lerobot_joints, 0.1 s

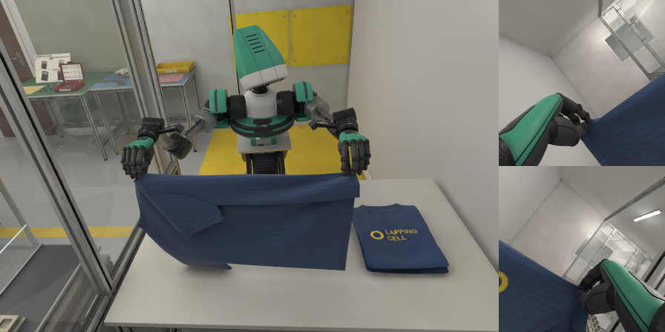R joints 75 35 -16 73 30 -56 9, 738 -385 448, 68 -4 -73, 73 -8 68, 0, tips 15 46 121, 16 60 125, 4 56 125, -12 52 121, -28 54 109. L joints 88 24 -37 60 33 -47 16, 798 223 444, 67 -6 -74, -73 6 -68, 0, tips 17 -49 121, 29 -53 125, 4 -55 126, -12 -48 122, -27 -50 110. Torso joints 246. Base. Camera 1578 -23 977, -85 -4 -53, 1 100 -8
{"right_j1.pos": 75.5, "right_j2.pos": 34.9, "right_j3.pos": -15.8, "right_j4.pos": 73.5, "right_j5.pos": 30.2, "right_j6.pos": -56.5, "right_j7.pos": 8.6, "right_grip.pos": 0, "right_thumb_x.pos": 15.3, "right_thumb_y.pos": 46.4, "right_thumb_z.pos": 121.2, "right_index_x.pos": 16.2, "right_index_y.pos": 60.3, "right_index_z.pos": 125.2, "right_middle_x.pos": 4.0, "right_middle_y.pos": 56.5, "right_middle_z.pos": 125.1, "right_ring_x.pos": -12.2, "right_ring_y.pos": 51.9, "right_ring_z.pos": 121.2, "right_little_x.pos": -28.1, "right_little_y.pos": 54.4, "right_little_z.pos": 109.3, "left_j1.pos": 87.8, "left_j2.pos": 24.1, "left_j3.pos": -36.7, "left_j4.pos": 59.6, "left_j5.pos": 33.2, "left_j6.pos": -47.4, "left_j7.pos": 15.8, "left_grip.pos": 0, "left_thumb_x.pos": 16.6, "left_thumb_y.pos": -49.0, "left_thumb_z.pos": 121.1, "left_index_x.pos": 29.1, "left_index_y.pos": -52.6, "left_index_z.pos": 125.1, "left_middle_x.pos": 4.4, "left_middle_y.pos": -54.5, "left_middle_z.pos": 125.5, "left_ring_x.pos": -12.1, "left_ring_y.pos": -48.4, "left_ring_z.pos": 121.6, "left_little_x.pos": -27.2, "left_little_y.pos": -50.4, "left_little_z.pos": 109.6, "t1.pos": 245.9, "forward.pos": 0.0, "left.pos": 0.0, "turn_left.pos": 0.0}

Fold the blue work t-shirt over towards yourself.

{"right_j1.pos": 74.3, "right_j2.pos": 34.2, "right_j3.pos": -16.1, "right_j4.pos": 71.7, "right_j5.pos": 29.8, "right_j6.pos": -55.1, "right_j7.pos": 8.2, "right_grip.pos": 0, "right_thumb_x.pos": 19.8, "right_thumb_y.pos": 72.4, "right_thumb_z.pos": 105.9, "right_index_x.pos": 19.7, "right_index_y.pos": 39.2, "right_index_z.pos": 116.5, "right_middle_x.pos": 4.4, "right_middle_y.pos": 47.0, "right_middle_z.pos": 120.5, "right_ring_x.pos": -12.2, "right_ring_y.pos": 51.8, "right_ring_z.pos": 121.2, "right_little_x.pos": -28.0, "right_little_y.pos": 54.3, "right_little_z.pos": 109.3, "left_j1.pos": 86.4, "left_j2.pos": 23.0, "left_j3.pos": -36.2, "left_j4.pos": 57.4, "left_j5.pos": 32.9, "left_j6.pos": -46.0, "left_j7.pos": 14.7, "left_grip.pos": 0, "left_thumb_x.pos": 19.8, "left_thumb_y.pos": -74.2, "left_thumb_z.pos": 105.8, "left_index_x.pos": 19.2, "left_index_y.pos": -36.1, "left_index_z.pos": 117.1, "left_middle_x.pos": 4.9, "left_middle_y.pos": -43.3, "left_middle_z.pos": 119.5, "left_ring_x.pos": -12.1, "left_ring_y.pos": -48.8, "left_ring_z.pos": 121.6, "left_little_x.pos": -27.1, "left_little_y.pos": -50.9, "left_little_z.pos": 109.6, "t1.pos": 269.1, "forward.pos": 0.2, "left.pos": 0.0, "turn_left.pos": 0.0}
